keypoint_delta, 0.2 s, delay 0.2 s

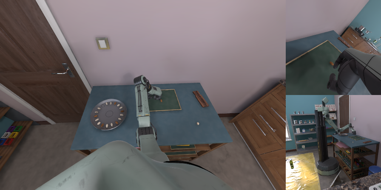R 95 715 568, -2 100 0, 98 2 20, 10, tips 22 36 128, 23 78 131, 8 52 89, -13 48 80. Base. Camera 1602, 0 76 65, 100 0 0

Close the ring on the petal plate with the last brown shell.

R566500510504500506505499498t500500500i500500500m500500499r500500500 B500500500
